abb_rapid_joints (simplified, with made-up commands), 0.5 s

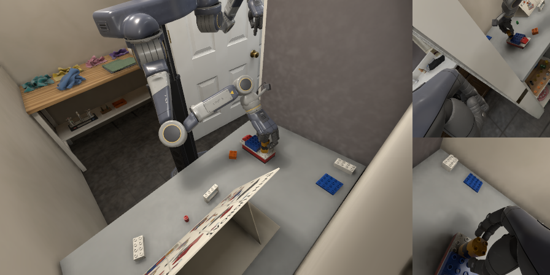R joints 37 45 -80 101 10 -94 72, 504 -136 89, 0 1 -100, 92 -39 0, 35, tips 14 19 124, 23 69 125, 6 70 124, -10 42 57, -22 41 52. L joints 99 77 -42 123 116 -100 -10, 282 301 349, 1 0 -100, -77 64 0, 0, tips 21 -44 80, 17 -48 125, 6 -43 75, -10 -41 66, -23 -38 59. Torso joints 655. Base. Camera 649 -700 651, -45 58 -67, 85 51 -13
T_ROB_R: MoveAbsJ [36.6,44.5,-80.5,100.8,9.6,-93.6,71.5], v10, fine, tool0;
T_ROB_R: g_MoveTo 35.1;
T_ROB_R: Set_thumb [14.4,19.3,124.3];
T_ROB_R: Set_index [23.1,69.3,124.7];
T_ROB_R: Set_middle [5.6,69.6,124.4];
T_ROB_R: Set_ring [-9.9,42.4,56.8];
T_ROB_R: Set_little [-21.9,41.5,51.7];
T_ROB_L: MoveAbsJ [99.5,76.9,-42.5,123.4,115.9,-99.9,-10.2], v10, fine, tool0;
T_ROB_L: g_MoveTo 0.0;
T_ROB_L: Set_thumb [21.0,-43.9,80.3];
T_ROB_L: Set_index [17.1,-48.3,124.7];
T_ROB_L: Set_middle [6.1,-43.5,74.7];
T_ROB_L: Set_ring [-10.4,-40.6,65.8];
T_ROB_L: Set_little [-22.6,-38.4,59.4];
Set_torso [654.9];
Set_base [0.0,0.0,0.0];

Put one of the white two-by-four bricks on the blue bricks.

T_ROB_R: MoveAbsJ [36.4,45.9,-80.3,101.4,10.9,-94.4,72.0], v20, fine, tool0;
T_ROB_R: g_MoveTo 39.6;
T_ROB_R: Set_thumb [15.3,19.4,124.3];
T_ROB_R: Set_index [24.0,73.2,125.7];
T_ROB_R: Set_middle [6.6,74.2,125.2];
T_ROB_R: Set_ring [-9.8,40.5,64.8];
T_ROB_R: Set_little [-21.3,39.5,58.8];
T_ROB_L: MoveAbsJ [99.5,76.8,-42.6,123.4,115.7,-99.8,-10.2], v10, fine, tool0;
T_ROB_L: Set_thumb [21.8,-44.7,80.7];
T_ROB_L: Set_index [16.9,-48.3,125.0];
T_ROB_L: Set_middle [6.0,-43.2,74.8];
T_ROB_L: Set_ring [-10.4,-40.4,66.1];
T_ROB_L: Set_little [-22.5,-38.4,59.3];
Set_base [0.1,0.1,0.0];
